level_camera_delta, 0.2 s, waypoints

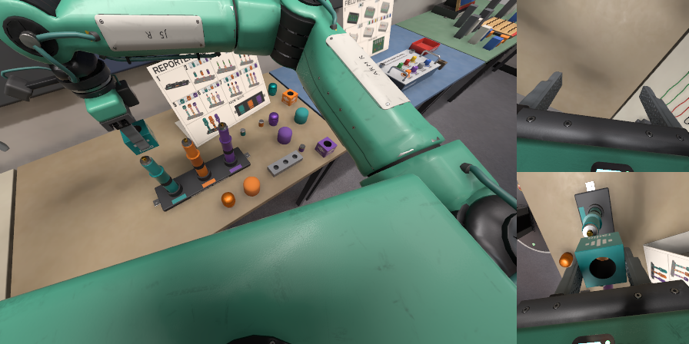R -278 304 276, 1 100 0, -55 0 84, 53. L -554 271 172, 0 100 -1, -58 -1 -82, 110. Base. Camera 568, 0 86 50, 100 0 0

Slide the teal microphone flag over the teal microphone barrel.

R492503477500499500490 L500500500 B500500500
